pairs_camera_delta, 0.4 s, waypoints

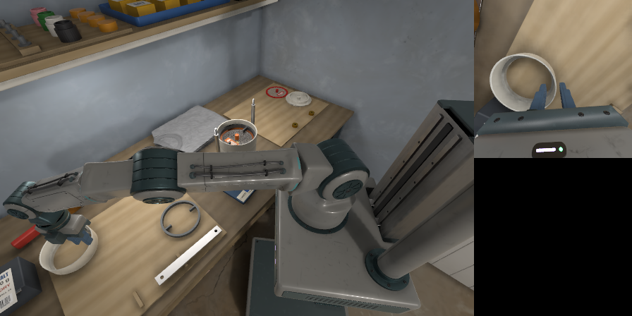R -474 253 673, 4 69 72, 100 1 -7, 26. Base. Camera 736, -3 -69 -73

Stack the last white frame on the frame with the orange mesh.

position x=+4 y=+8 z=+1 rotation rx=+0.0 ry=-0.1 rz=+0.0 | base forward=+0 left=+0 turn_left=+0.0
